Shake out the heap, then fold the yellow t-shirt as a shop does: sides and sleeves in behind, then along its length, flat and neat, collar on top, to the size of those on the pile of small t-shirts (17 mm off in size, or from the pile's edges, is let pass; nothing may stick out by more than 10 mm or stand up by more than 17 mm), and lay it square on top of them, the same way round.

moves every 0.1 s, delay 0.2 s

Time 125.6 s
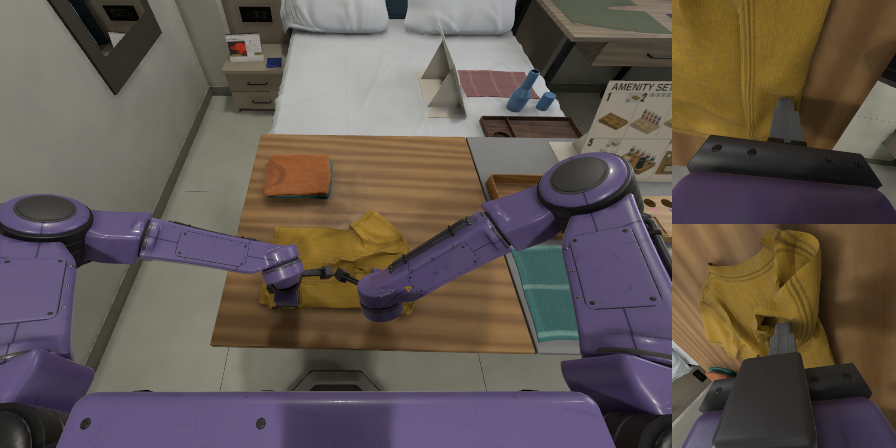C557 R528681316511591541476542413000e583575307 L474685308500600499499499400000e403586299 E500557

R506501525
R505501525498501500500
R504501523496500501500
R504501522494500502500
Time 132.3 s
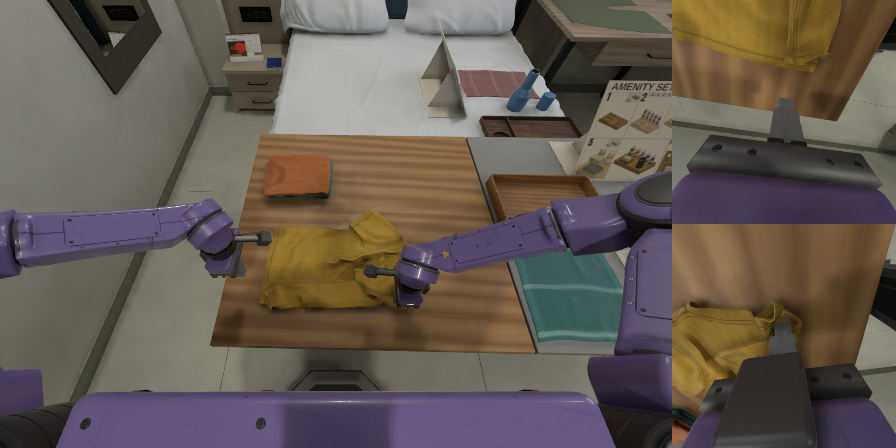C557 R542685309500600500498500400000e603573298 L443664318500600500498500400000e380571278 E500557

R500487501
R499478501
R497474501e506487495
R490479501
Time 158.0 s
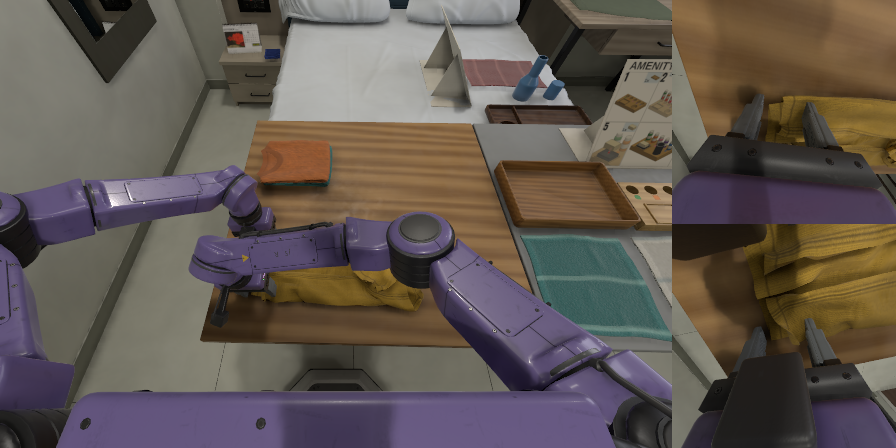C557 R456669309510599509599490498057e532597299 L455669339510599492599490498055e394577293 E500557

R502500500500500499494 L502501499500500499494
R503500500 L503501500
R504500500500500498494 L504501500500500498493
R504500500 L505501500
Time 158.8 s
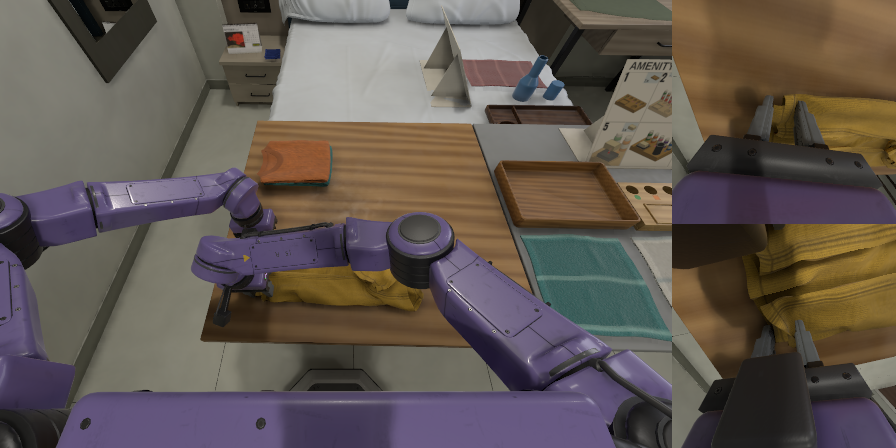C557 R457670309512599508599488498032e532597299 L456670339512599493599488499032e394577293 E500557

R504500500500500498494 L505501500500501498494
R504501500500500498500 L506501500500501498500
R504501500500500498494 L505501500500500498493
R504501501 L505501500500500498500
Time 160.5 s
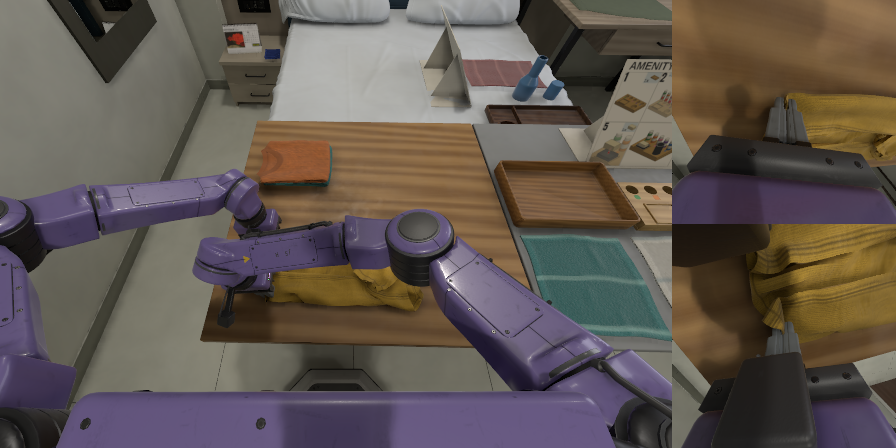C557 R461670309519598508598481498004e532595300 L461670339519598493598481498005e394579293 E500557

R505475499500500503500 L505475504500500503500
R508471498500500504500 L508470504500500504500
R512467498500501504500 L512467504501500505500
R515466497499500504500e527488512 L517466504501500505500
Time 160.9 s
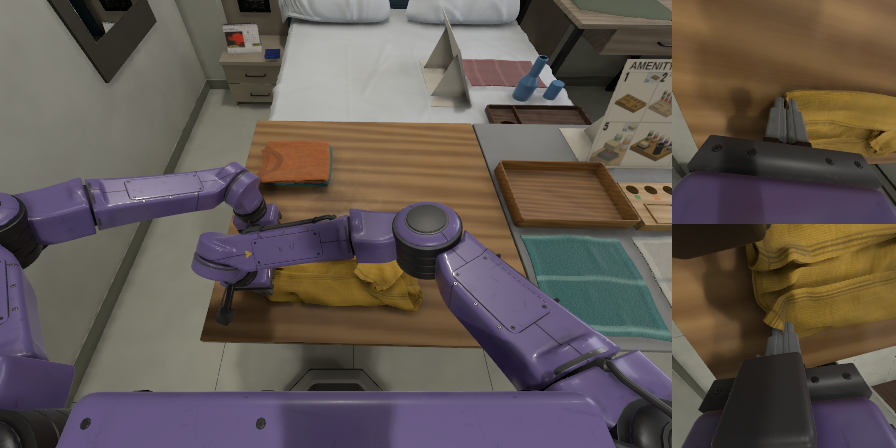C557 R462665308516598509599484498004e535593302 L461665339517598493599483498005e394576293 E500557

R519466497499500505500 L521466504501500505500
R522467497500500505500 L524467504501500505500
R525469497500500505500 L528468503501500505500
R528471497500500504500 L531470502501500505500
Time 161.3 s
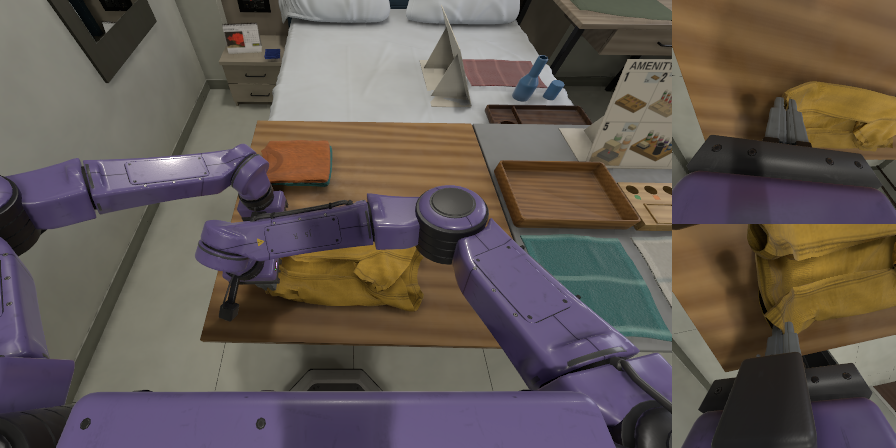C557 R466654308512599508599488498004e543588306 L466655341512599494599488498005e397570296 E500557

R531473497500500504500 L534473500500500504500
R534475497500500504500 L536476498500501504500
R536478497500500504500 L539478498501501504500e532491514
R538481497500500504500 L541480497501500505500
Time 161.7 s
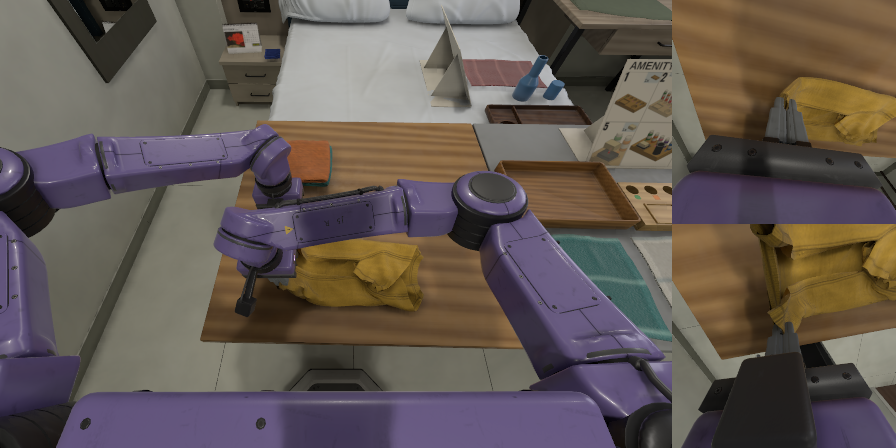C557 R474644307506599509600494498004e555585309 L475645341506600495600494498005e405565300 E500557

R538484497499500504500 L542484497501500505500
R538487497499500504500e546500495 L541487497501500504500
R535490497500500504500e542502493 L537490497501500504500
R530494497500500503500 L532493497501500503500
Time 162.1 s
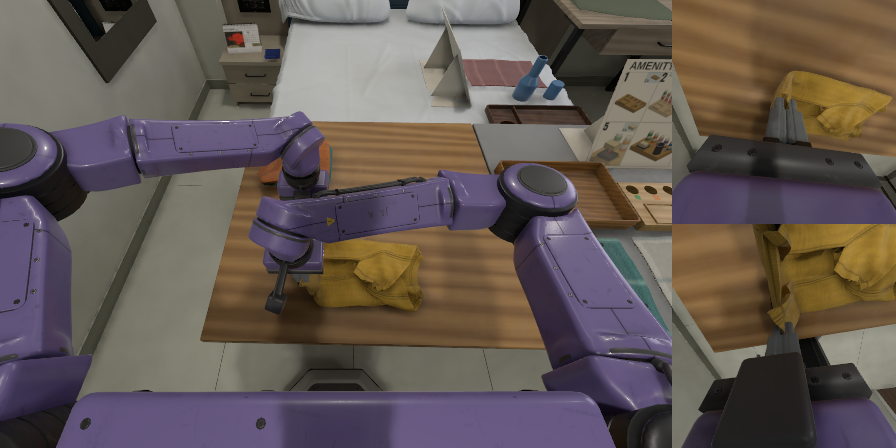C557 R486638306501600509600499498004e569582309 L488638341501600495600499498005e416562305 E500557

R523496498500500502500 L525495498
R517498498500501502500 L519498498501500502500
R510499499 L512499499
hold
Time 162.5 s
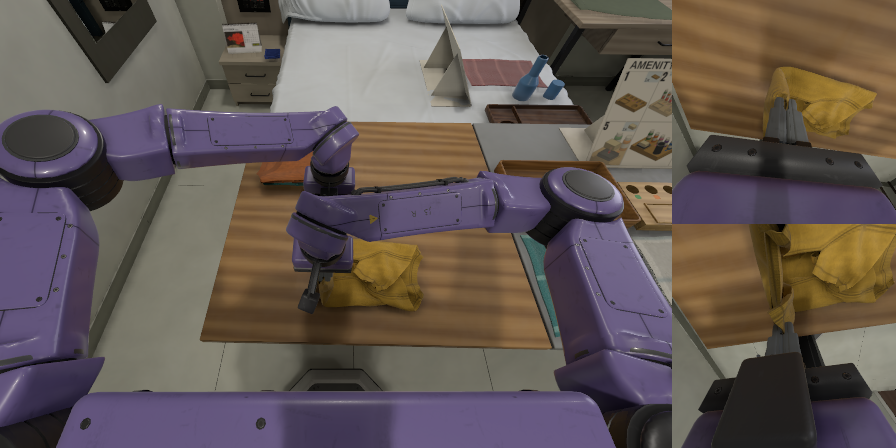C557 R496635305497600509600503498004e581582307 L498635340497600496600503498005e426560307 E500557

R502500500
hold
hold
hold
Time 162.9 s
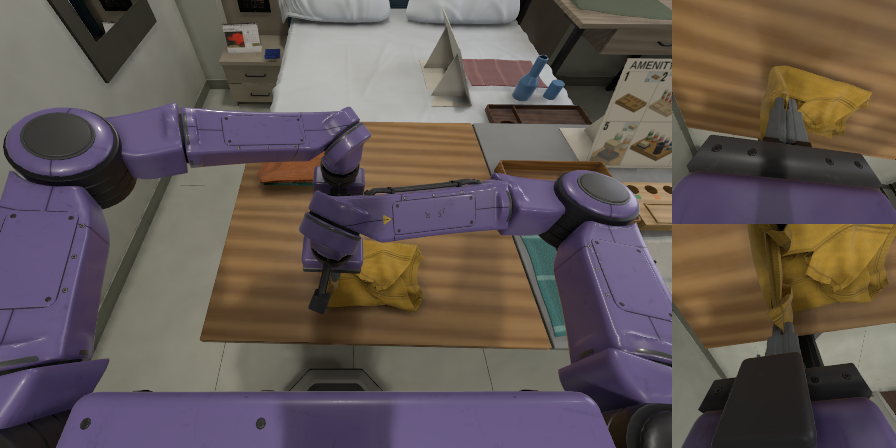C557 R499635305496600509600504497004e585582306 L501635340496600497600504498005e429560308 E500557

L499500500
R499500500500499500500 L498500500 B500500499
R498500500 L497500500 B500500496
R497500500 L496500500500499500500 B500500493
R497500499500499500500 L496500500 B500500490
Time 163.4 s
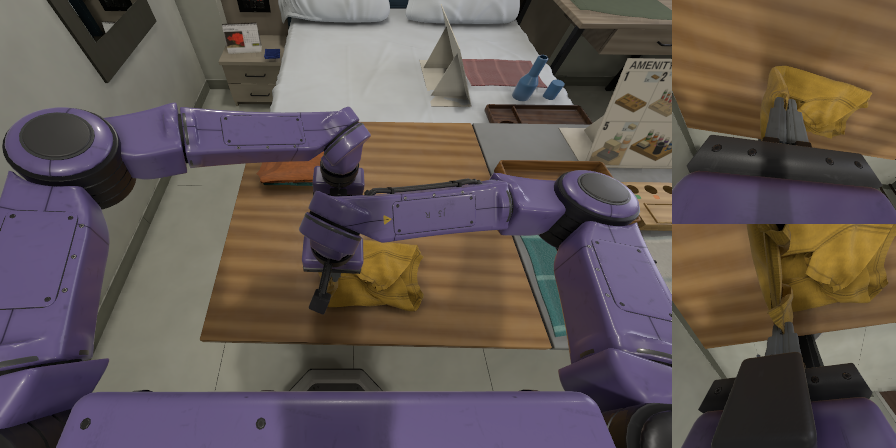C557 R499635305496600509600504498004e585582306 L501635340496600497600504498005e429560308 E500557

R496500499500498501500 L495500500500498500500 B500500487
R495500499 L492500500 B500500484
R492499500500497501500 L489499500500497501500 B500500482
R490499500500497500500 L486499500500497501500 B500500481
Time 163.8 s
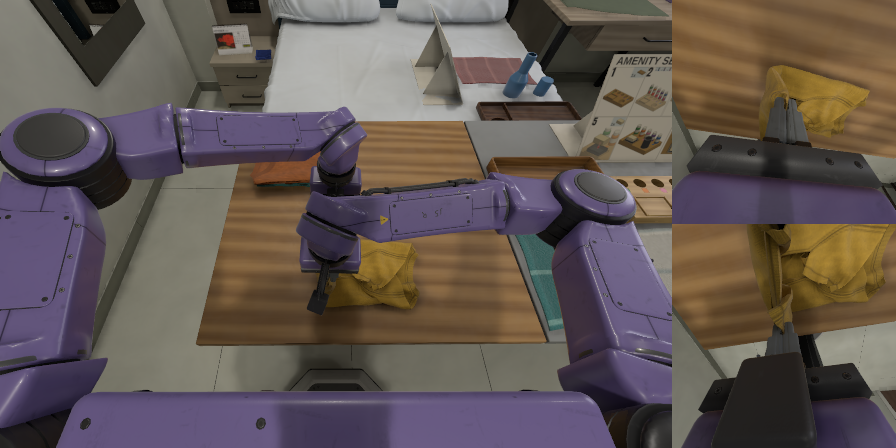C557 R498635305496600509600504499004e583582307 L500635340497600497600503499005e427560307 E500557

R487500499500496500500 L483500499499496501500 B500500480
R486500498500495500500 L480500498499496500500 B500500478
R485500498500495500500 L478500498500495500500 B500500477
R484500498500495500500 L478500498500495500500 B500500477
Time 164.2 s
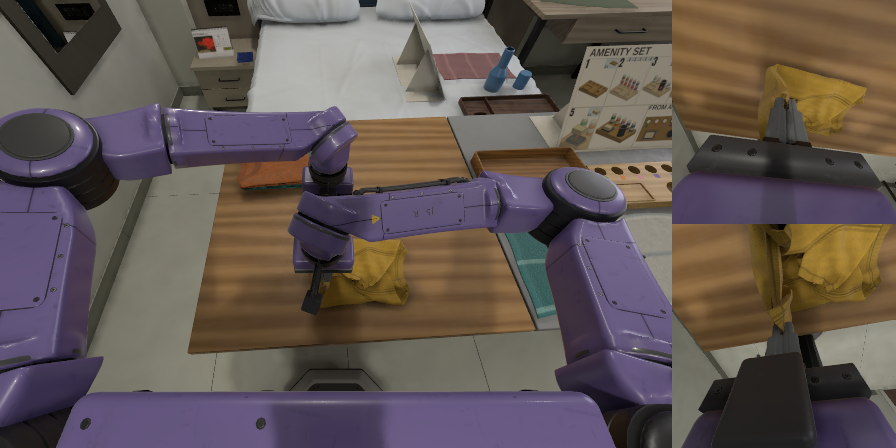C557 R495635305496600509600504503004e580582308 L495635340496600496600504503005e424560306 E500557

R484500498500495500500 L477500498500494500500 B500500477
R483500498500494501500 L476500497500494500500 B500500477
R483499497500494501500 L475500497500494501500 B500500478
R483499497500494501500e483504501 L475500496500494501500 B500500479
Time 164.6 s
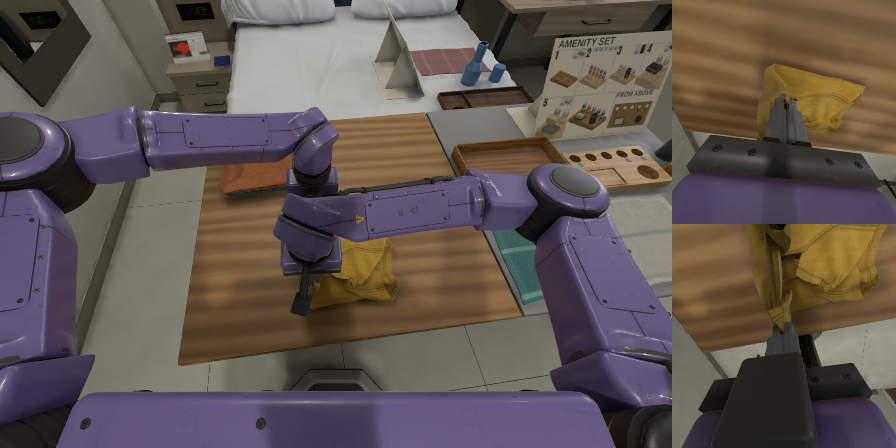C557 R490635304496600508600504509004e575581309 L488635339497600496600503509005e417560304 E500557

R483499496500494500500e484501502 L476500496500494501500 B500500480
R483500496500494500500e482503501 L477500496500495500500 B500500482
R484501496500495500500e483502501 L478500496500495500500 B500500484
R485500496500495500500e486500501 L479499496500495500500 B500500487
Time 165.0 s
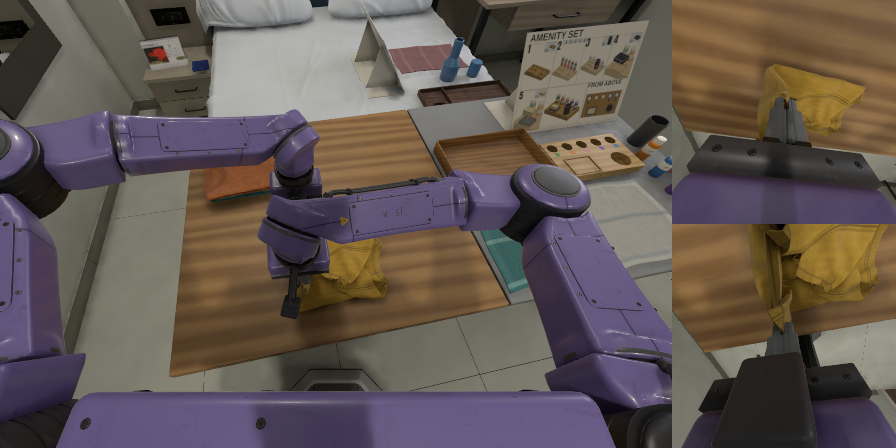C557 R484635303495600508599504516004e570582310 L480636338497600496599504516005e411559302 E500557

R487500497500496501500 L482500496499496500500 B500500489
R489500497500496501500 L484500496499496500500 B500500492
R491500497 L487500496 B500500495
R493500498500497500500 L489499497500497501500
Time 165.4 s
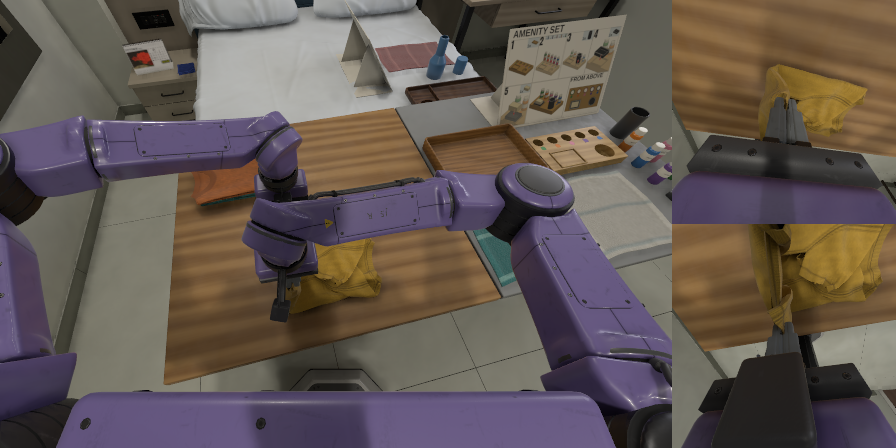C557 R480635302494600508598504521004e566582310 L474636337497600496598503521005e405559299 E500557

R494499498 L491499498
R495499498 L494500498
R497500499500499500500 L496500499500499500500
R498500499 L497500499
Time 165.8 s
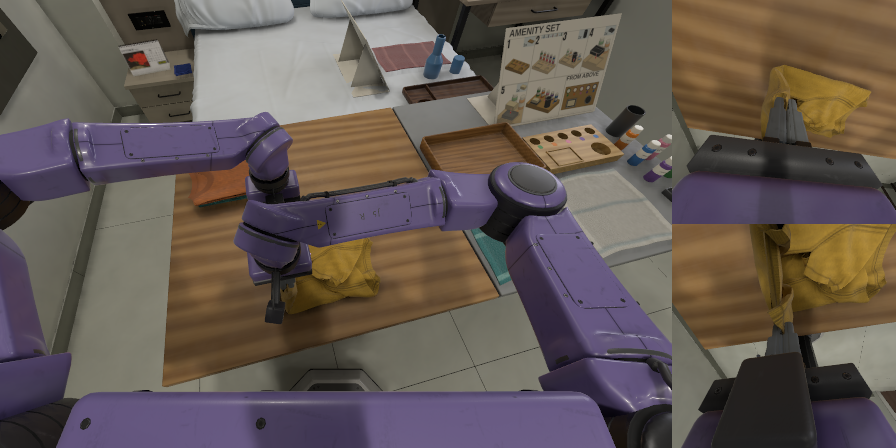C557 R477635301494600508597504524004e564582310 L470635336497600496597504524005e402559297 E500557

hold
hold
hold
hold
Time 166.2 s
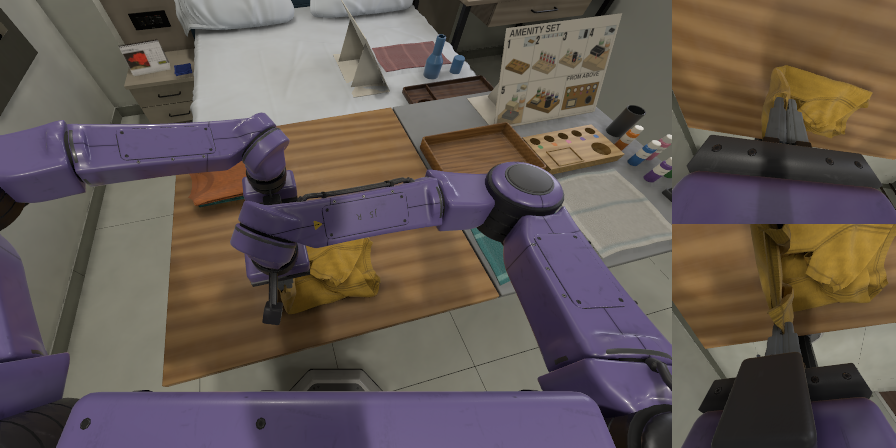C557 R476635301494600508597504524004e563582310 L469636335497600496597504524005e401559297 E500557

R504500500 L504499500
R509500501500499501500 L509499501500499501500
R517500502499499502500 L518499503500499502500
R524501504499499503500 L525500505500500503500
R531503506499500504500 L533502506500500504500
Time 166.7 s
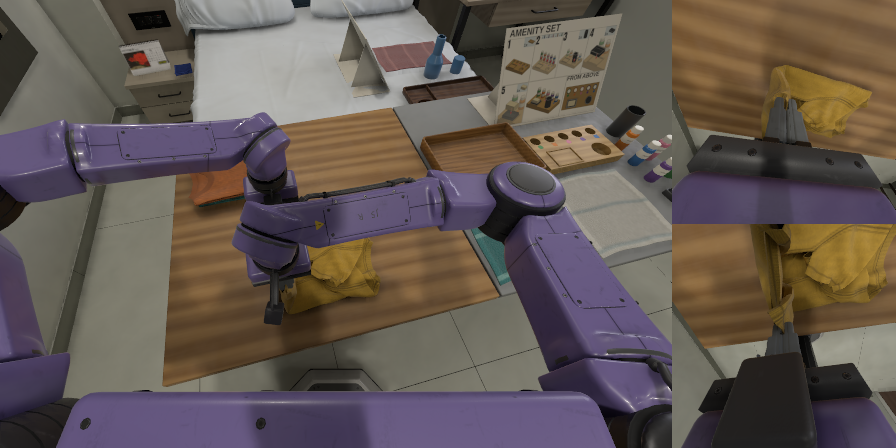C557 R477635301494600508597504525004e564582310 L470635335497600495597504524005e402559297 E500557

R535505507499500504500 L538504508500500504500
R537508507499500504500 L541507508500500504500
R537510507498500504500e545510487 L541510508500500504500
R536513507498500504500e545513484 L539513508500500505500
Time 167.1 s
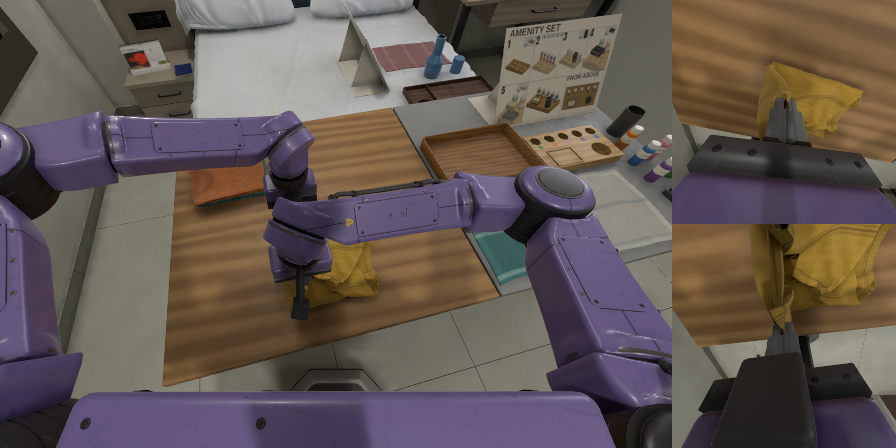C557 R486636303490599507596508525004e575583308 L479636337493600495597508525005e411559302 E500557

R535515506498500504500e543513482 L537515508500500505500
R533518506499500504500e541513480 L535518507500500505500
R531520505499500504500 L533520506500500504500
R528522505499500504500 L530522506500500504500
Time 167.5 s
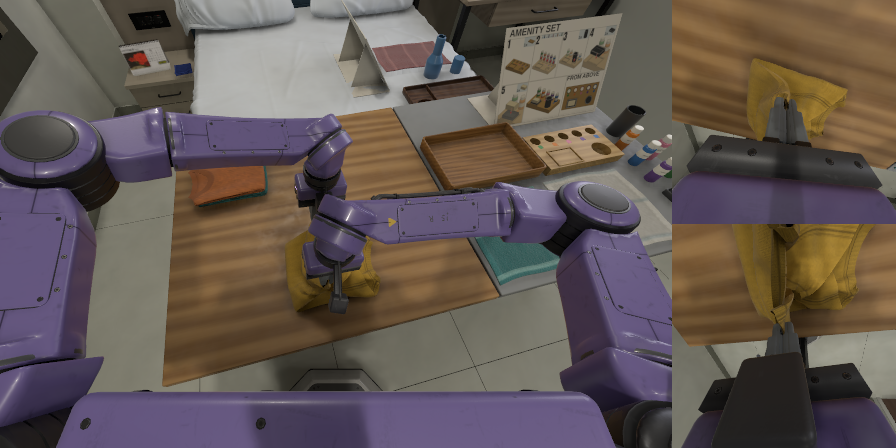C557 R497640305486599505596513525004e589586304 L492639340488599494596513525005e426561307 E500557

R525524505499500504500 L527524505500500504500
R520524504499500504500 L522523505500500504500
R516522503499500504500 L517521504501500504500
R511518502 L512517502
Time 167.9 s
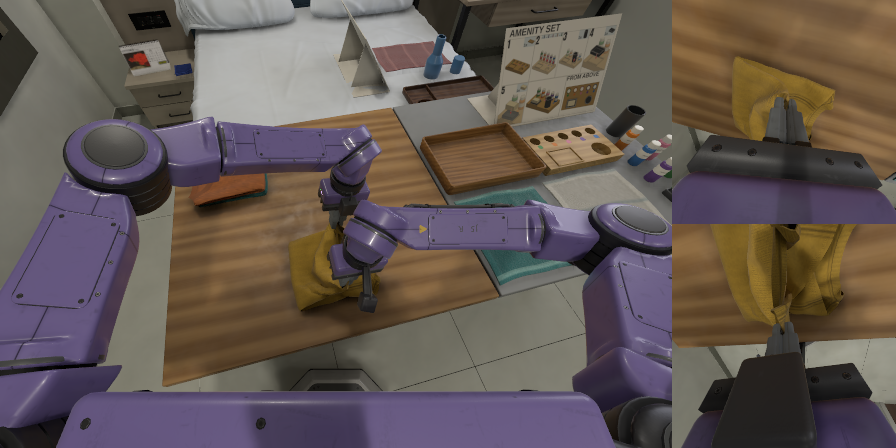C557 R507646307481598504595517525004e600590297 L502646342483598494595518525005e440566309 E500557

R508513501499500502500 L508513501500501502500
R504508500 L504508501
R502504500500500501500
hold
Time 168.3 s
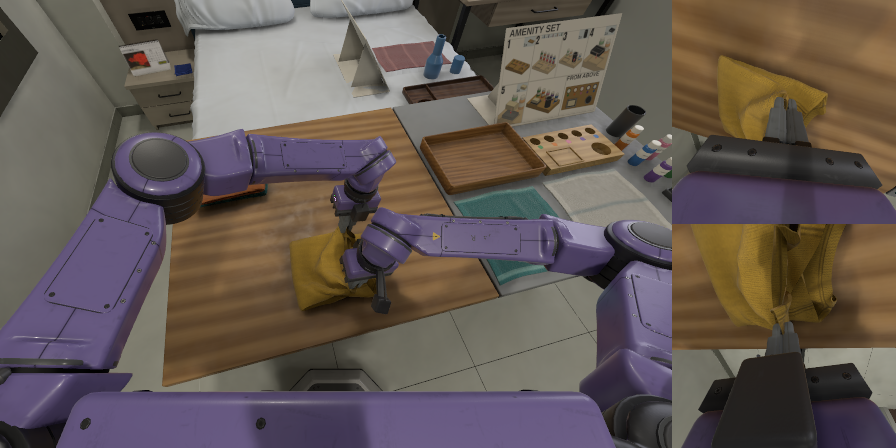C557 R511653308478597503595521525004e606593293 L506653343480598494595521525005e448570309 E500557

hold
L500500500
hold
hold
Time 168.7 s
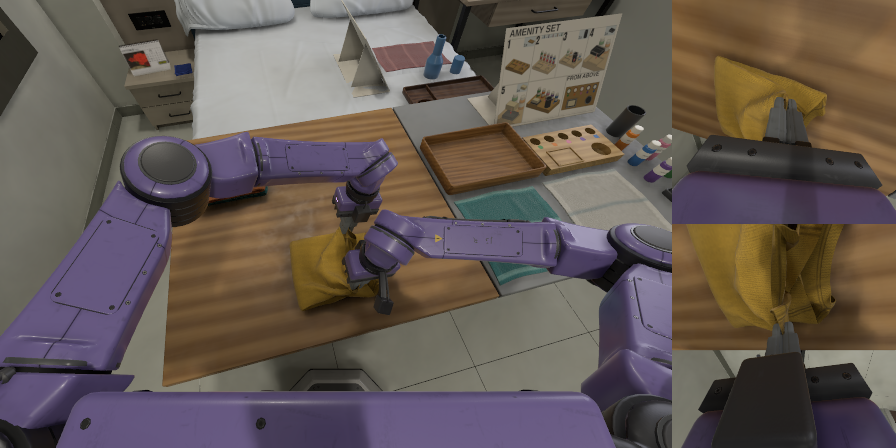C557 R512654308477597503595521525004e607593292 L507654343480598494595521524005e449571309 E500557

hold
L500500500
hold
L501500500
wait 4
R502504501500500499500 L502505501501499499500
R505510501500500498500 L505510502501499498500
R508516502501500496500 L508517503502500496500
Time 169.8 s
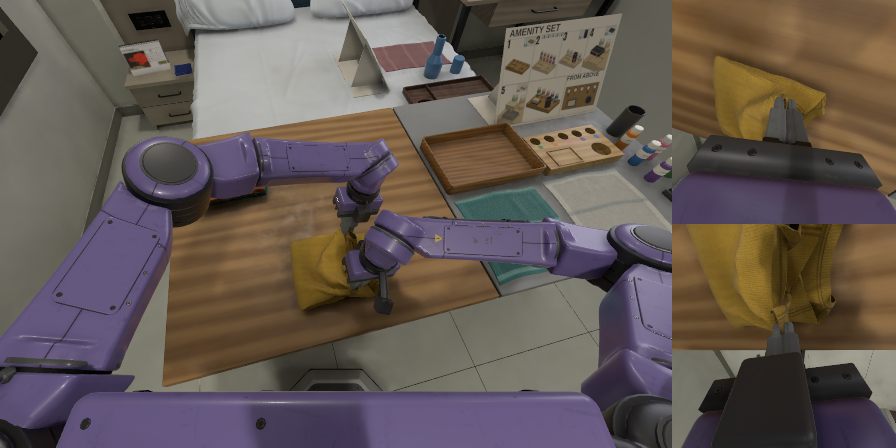C557 R512654308477597503595521525004e607593292 L507654343480598494595521524005e449571309 E500557

R510521503501500495500e499506499 L510521503502500495500
R509521503502500493500e495506502 L509520502502500493500
R507518502502500492500 L506518502502500492500
R505515501503500491500 L504515502502500491500
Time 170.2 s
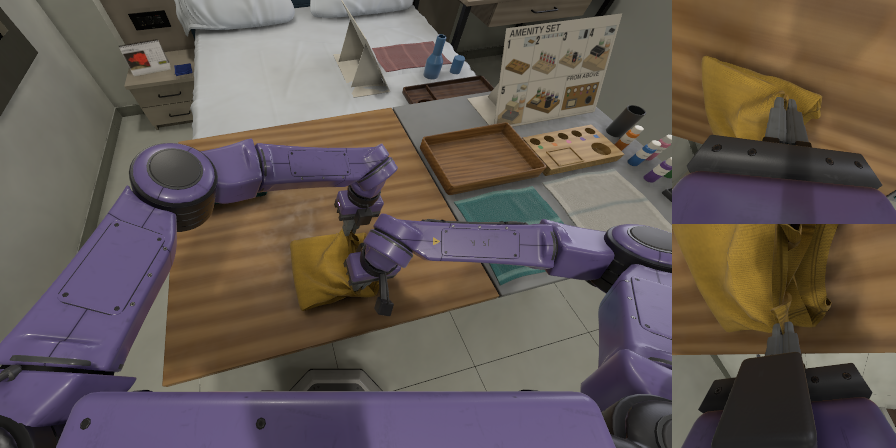C557 R514658309481598504595518525004e606594292 L509658344483598495595518525005e450574309 E500557

R502512501503500491500 L502513501502500490500
R501511500503500490500 L501511500502500490500
R500508500503500491500 L500508500502500490500
R499506499502500492500 L499506500502500491500
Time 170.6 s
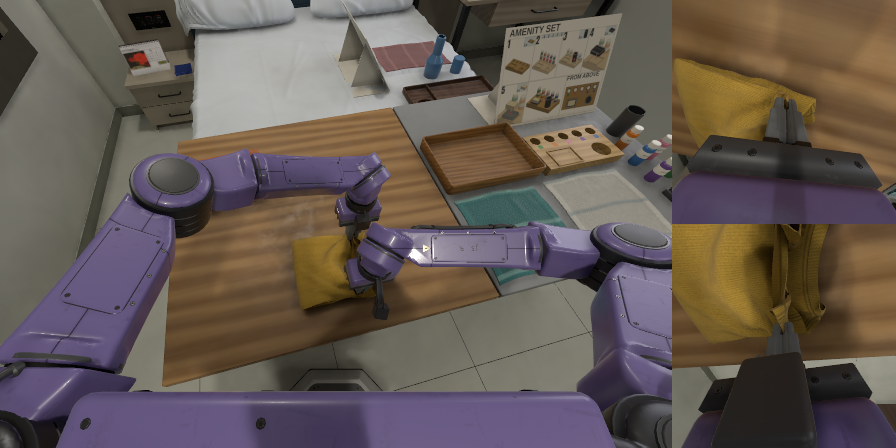C557 R516663309490599506596508525004e603595294 L511663345492600497596509525005e447578309 E500557

R499503499502500492510 L499503500501500492510
R501502500502500490506 L501501500502500491506
R504500501503500488507 L504500501503500488513
R506499502504500486500 L506499501504500485500
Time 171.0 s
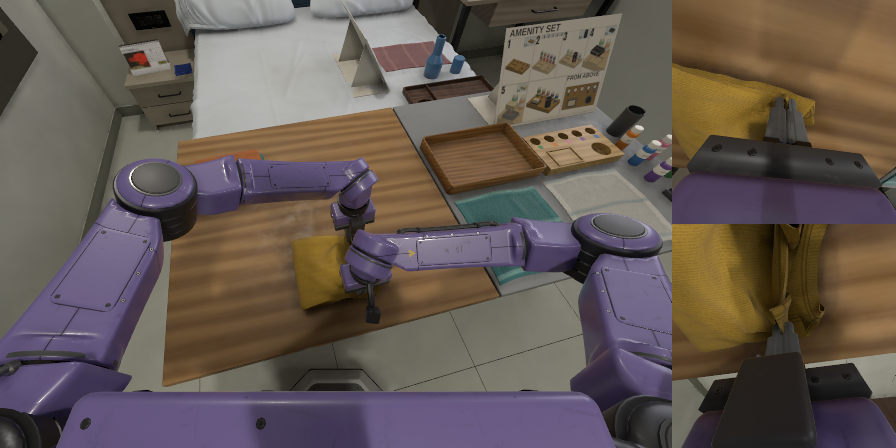C557 R515666309499600509597499525014e598594298 L511666344502600499597498525008e440581309 E500557

R506498502504500484516 L506498502504500484510
R506497502504500484500 L506496502504500484500
R506496501504500484510e471489513 L506496502504500484510
R507495501504500485500 L507496502504500485500
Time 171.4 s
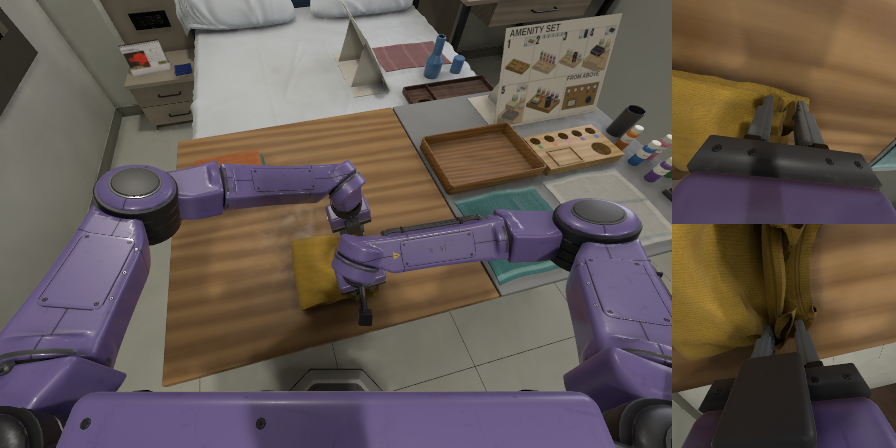C557 R517666310513598513595484525031e591591302 L512666345516599503595484525031e432583309 E500557

R507495501503500487511 L507496501503500487510
R507496502502500491500 L507496501503500491500
R506496502501500495510 L506496501501500495511
R507497502 L507496502
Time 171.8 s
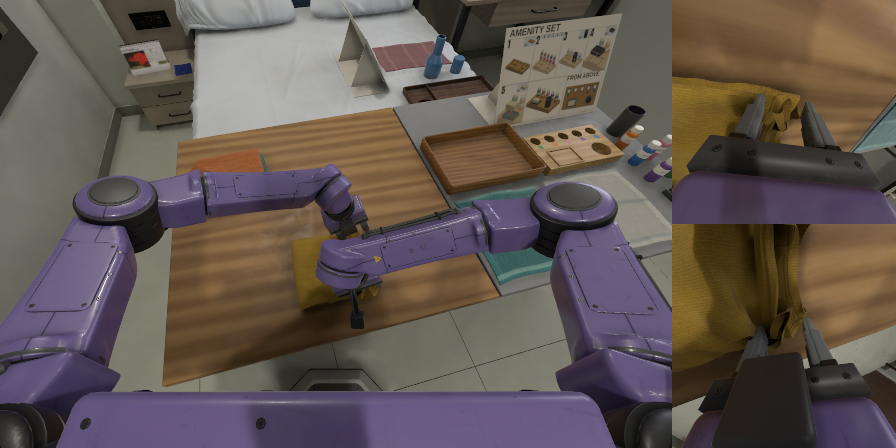C557 R519664310529594517591467524052e583587306 L515664345532594507591467524051e425587307 E500557

R507497501 L507497502500500499500
hold
hold
hold
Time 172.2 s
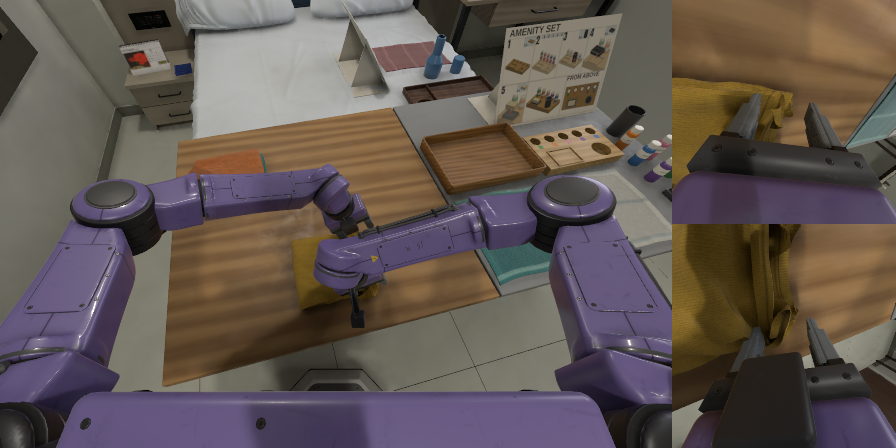C557 R521663311533593518590463524062e582585307 L517663346536593508590463524062e424587307 E500557

hold
hold
hold
hold
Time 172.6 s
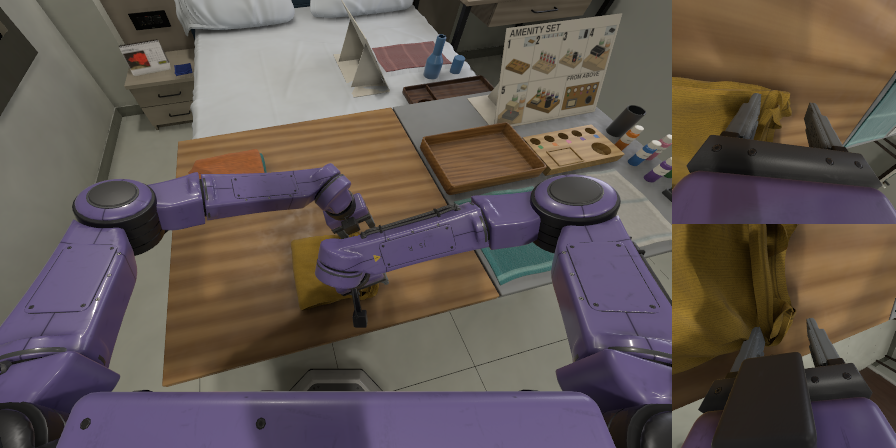C557 R522663311533593518590463524062e582585307 L517663346537593508590463523062e425587307 E500557

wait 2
R500500500500500500503 L500500500500500501500
R501502500498500504500 L501501499499500505500
R503504500496501508500 L502503499498500509503
R504505500496501512500 L503505499497500512500
R504506500496501514505 L504506499496500514500
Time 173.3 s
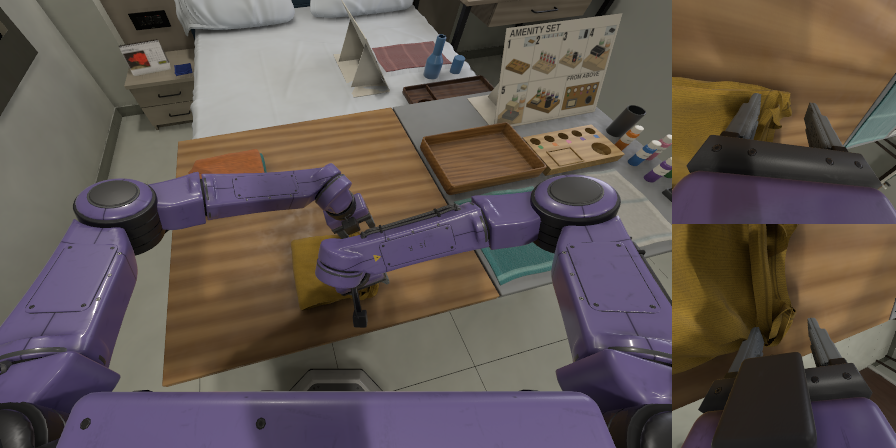C557 R522663311533593517590464524065e583585306 L517663346535593507590464524062e426587307 E500557

R503506501496500515500 L503507500496500515500
R503507501496500515500 L502506500496500515500
R502507500496500515500 L501506500496500515500
R502508500496500515500 L501507500496500515500
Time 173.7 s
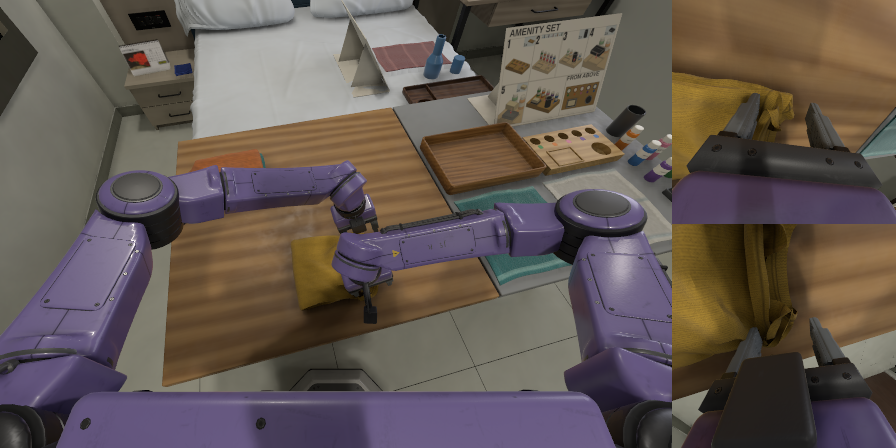C557 R523665311520597512594478524070e592588302 L518665346522598504594478525065e434585309 E500557

R501508500496500515500e527514478 L501507500497500515500
R500508500497500514500e525514478 L501507500497500514500
R500508500497500514500 L500507500497500514500
R500507500497500514500 L500507500497500514500
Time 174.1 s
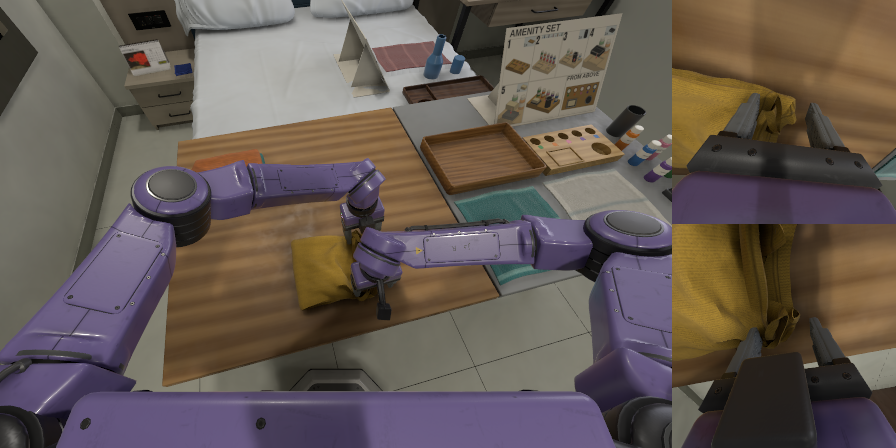C557 R523667311503600508597495525070e602592296 L518667346505600499597495525065e446583309 E500557

R500505501 L500506500497500510500
R500504500498500506493 L500504500499500506495
R498502500499500503500 L499502500499500503500
R497502499499500502493 L497501499500500502494
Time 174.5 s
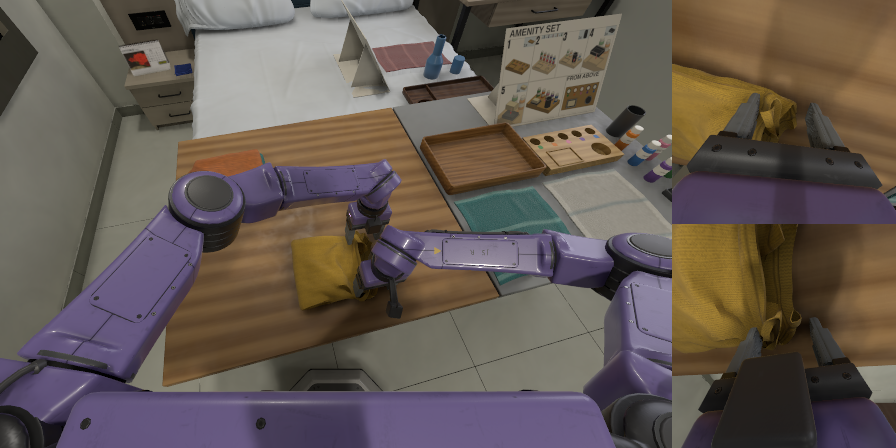C557 R523669311488599505596510525070e609596289 L518670346491599496596510525065e458584307 E500557

R496501499 L496501499499500502500
R496501499499500502493 L496501499500500502493
R496501499 L496501499499500502500
R496501499499500502493 L495500499500500502493
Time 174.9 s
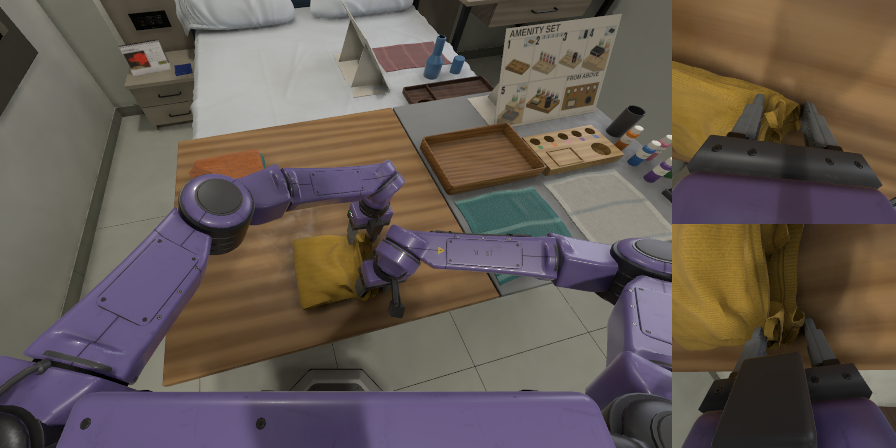C557 R523670311485599503596514525056e610596288 L518670346487599495596513525054e460584306 E500557

R495501499500500502500 L495500499499500503500
R495502499500500502493 L495501499499500503493
R495502499499500502500 L496501499
R496502499499500502493 L496501499500500502494
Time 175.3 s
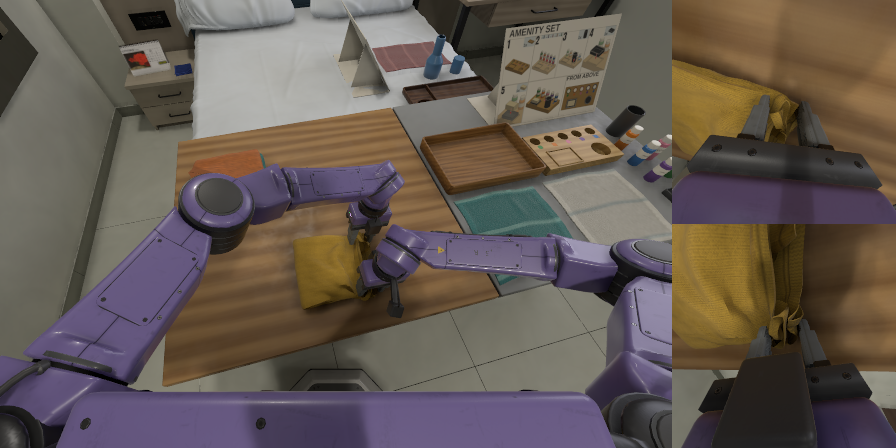C557 R521670311482598503595517525042e610597288 L516670345485599494595516525040e460584306 E500557

R495502499499500502500 L495501500500500502500
R495502499499500502493 L495502500500500502492
R495502499499500502500 L495502499499500503500
R495502499499500502492 L495503499499500503493
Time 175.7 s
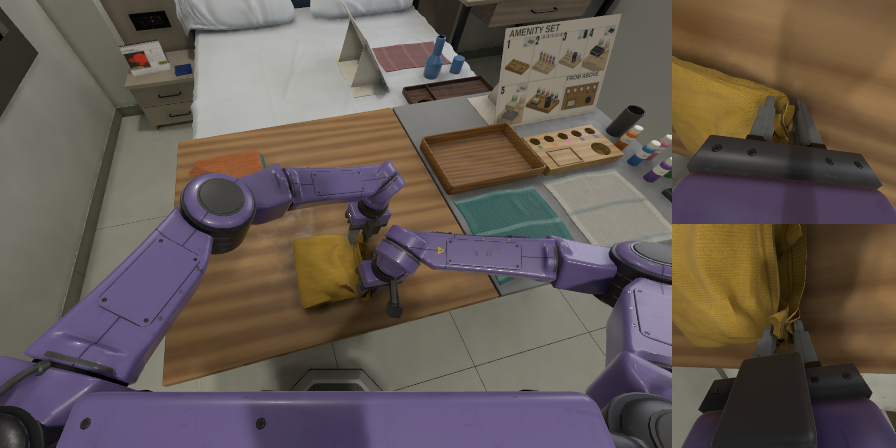C557 R520670310479598502595519525028e610597288 L515670345482598494595519525028e460584306 E500557

R495502499 L495502499
R495502499499500502494 L495502500499500502494
R496502499 L495502500499500502500
R497502499499500502495 L496502501500500502495
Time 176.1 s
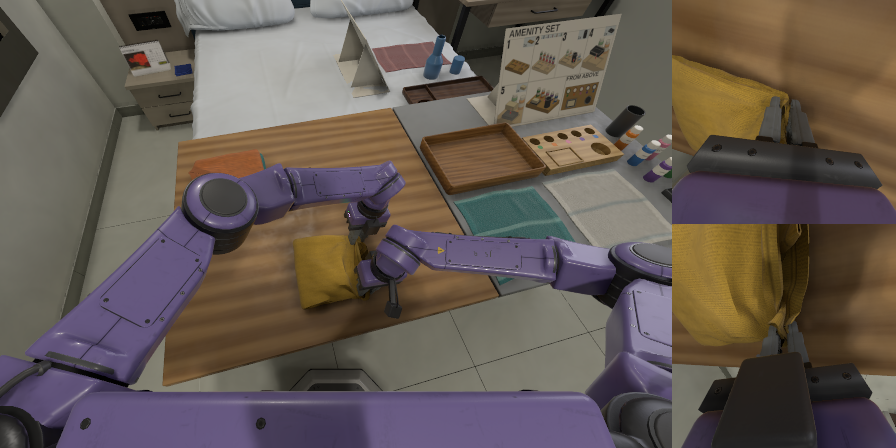C557 R518670310477597501594522524014e610598288 L514670345479598493594522525014e461584306 E500557

R498501500499500502495 L498502501500500503495
R499501500499500502500 L499501501
hold
L499501501500500501500
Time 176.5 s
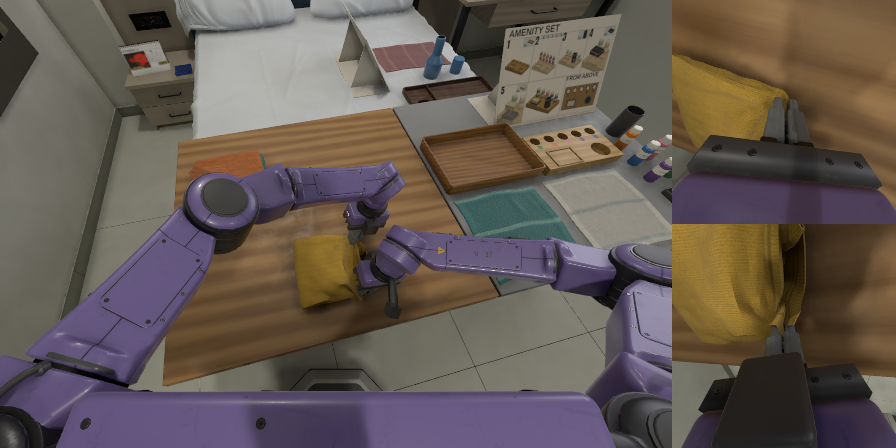C557 R517669310474597501594525524007e610598287 L513669345477597492594524524008e461584306 E500557

hold
hold
hold
hold
hold
